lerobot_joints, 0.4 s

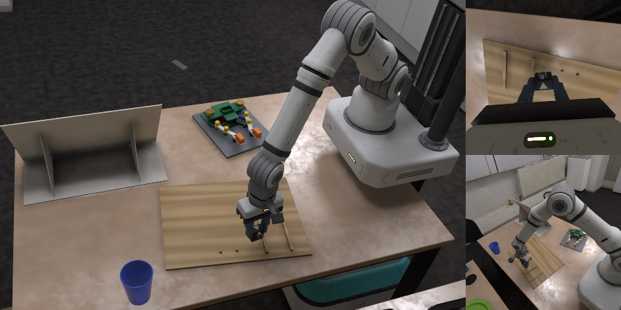R joints -30 44 102 1 34 109, 531 270 78, 0 1 -100, 99 17 0, 35. Torso joints 486. Base. Camera 895 994 1076, -27 -69 -67, -95 30 6
{"j1.pos": -29.7, "j2.pos": 43.9, "j3.pos": 102.3, "j4.pos": 0.6, "j5.pos": 33.7, "j6.pos": 109.3, "grip.pos": 32, "t1.pos": 486.3, "forward.pos": 0.0, "left.pos": 0.0, "turn_left.pos": 0.0}

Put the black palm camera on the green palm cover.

{"j1.pos": -21.0, "j2.pos": 35.4, "j3.pos": 113.1, "j4.pos": 0.7, "j5.pos": 31.4, "j6.pos": 100.1, "grip.pos": 0, "t1.pos": 486.2, "forward.pos": 0.1, "left.pos": 0.0, "turn_left.pos": 0.0}
